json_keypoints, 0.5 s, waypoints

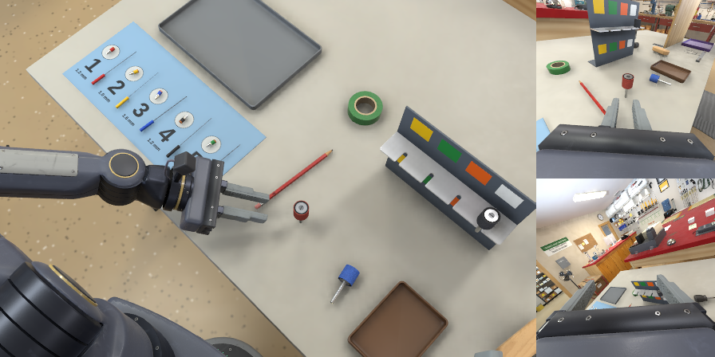R 330 -194 1170, 81 59 -7, 51 -75 -42, 110. L 380 184 808, 55 -74 -38, -80 -60 0, 24. Camera 174 -66 1623, 28 31 -91, 67 -74 -4
{"right": {"points": [233.3, -264.5, 1178.1, 296.7, -145.1, 1196.9, 363.2, -242.6, 1142.5]}, "left": {"points": [313.9, 273.3, 853.7, 362.6, 171.3, 807.8, 397.7, 197.5, 807.7]}}

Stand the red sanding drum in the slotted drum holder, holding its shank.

{"right": {"points": [233.7, -264.6, 1177.8, 297.1, -145.2, 1196.7, 363.6, -242.7, 1142.3]}, "left": {"points": [349.6, 224.7, 822.8, 397.3, 122.5, 776.3, 432.6, 148.3, 776.4]}}
